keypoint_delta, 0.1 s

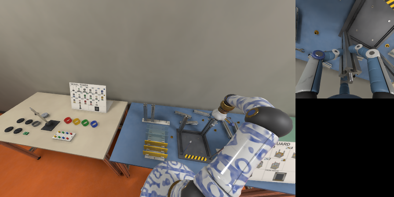R 503 662 440, -4 100 1, -99 -4 17, 18, tips 0 -11 143, 18 8 145, -18 8 145. Base. Camera 854, 0 67 74, 100 0 0

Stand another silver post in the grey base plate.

R500500500504501499496501501t500498500i501501500m499500500 B500500500
